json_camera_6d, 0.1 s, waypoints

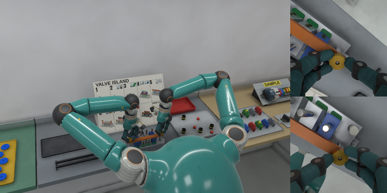R 86 189 1301, -7 82 56, 55 -44 71, 16, tips 0 -16 145, 12 16 146, -12 16 146. L -78 216 1245, -7 82 57, -58 44 -69, 16, tips 0 17 145, 12 -16 146, -12 -16 146. Base. Camera 982, 7 -82 -57
{"right": {"position": [0.086, 0.189, 1.301], "rotation": [-0.831, -0.364, 0.420, 0.551, -0.438, 0.710], "gripper": 0.016, "thumb": [0.000, -0.016, 0.145], "index": [0.012, 0.016, 0.146], "middle": [-0.012, 0.016, 0.146]}, "left": {"position": [-0.078, 0.216, 1.245], "rotation": [0.815, 0.376, -0.441, -0.576, 0.436, -0.692], "gripper": 0.016, "thumb": [0.000, 0.017, 0.145], "index": [0.012, -0.016, 0.146], "middle": [-0.012, -0.016, 0.146]}, "base": [0.000, 0.000, 0.000]}

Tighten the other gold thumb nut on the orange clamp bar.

{"right": {"position": [0.086, 0.186, 1.299], "rotation": [-0.834, -0.361, 0.417, 0.547, -0.440, 0.713], "gripper": 0.002, "thumb": [0.000, -0.013, 0.143], "index": [0.012, 0.013, 0.145], "middle": [-0.012, 0.013, 0.145]}, "left": {"position": [-0.078, 0.211, 1.241], "rotation": [0.817, 0.375, -0.439, -0.573, 0.436, -0.694], "gripper": 0.002, "thumb": [0.000, 0.013, 0.144], "index": [0.012, -0.012, 0.145], "middle": [-0.012, -0.012, 0.145]}, "base": [0.001, 0.000, 0.000]}
